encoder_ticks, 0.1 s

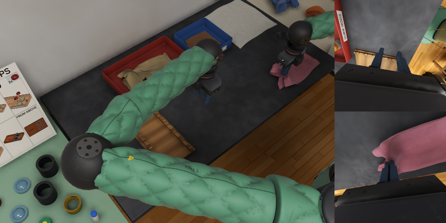R joints 91 67 -105 132 81 -80 66, 561 -295 42, 0 -1 -100, 1 -100 1, 3. L joints 103 45 -104 125 95 -81 -12, 617 123 153, 0 0 -100, -100 0 0, 36. Torso joints 667. Base. Camera 106 683 1091, 46 -37 -81, -62 -78 0
3087,2806,854,3546,2965,1142,2795,3,3225,2561,863,3467,3125,1129,1915,36,667,0,0,2048

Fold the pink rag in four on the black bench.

3095,2824,866,3544,2991,1142,2770,0,3225,2561,863,3467,3126,1129,1914,36,666,0,0,2048
